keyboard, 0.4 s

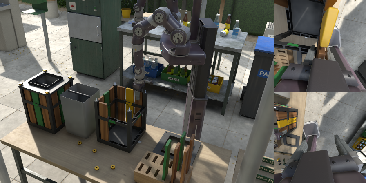R 22 705 2003, 0 100 0, -1 0 100, 94. L 34 1023 1629, 1 100 0, 44 0 90, 37. Base. Camera 1323, 1 51 86, 100 -2 0

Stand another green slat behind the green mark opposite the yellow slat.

L> a1 r3
